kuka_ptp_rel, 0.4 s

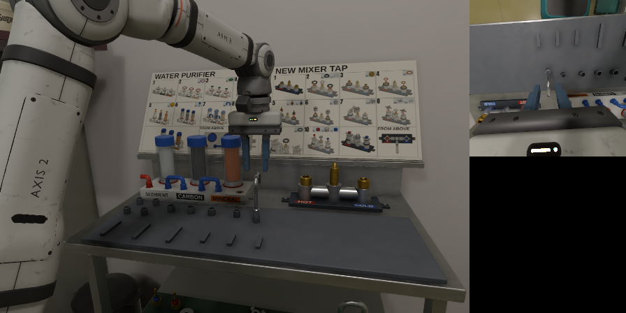R joints 17 17 89 0 75 -24, 552 -153 146, -1 0 -100, -11 99 0, 30. Torso joints 308. Camera -92 -338 343, 91 33 -25, 33 -94 -4

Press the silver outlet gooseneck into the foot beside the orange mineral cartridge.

PTP_REL {A1 0.06, A2 0.27, A3 0.57, A4 0.00, A5 -0.82, A6 -0.06}
